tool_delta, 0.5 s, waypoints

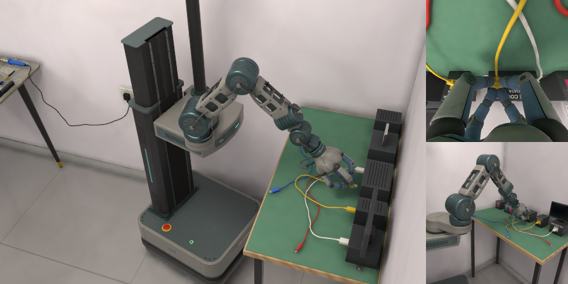R 411 1338 1236, 67 70 -25, 71 -51 48, 12, tips 0 -20 157, 20 0 157, 0 11 153, -10 0 153. Camera 1401, -4 67 74, 100 6 0

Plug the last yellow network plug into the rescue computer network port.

R493507513500500500488t500508496i486500493m500497498r503500498
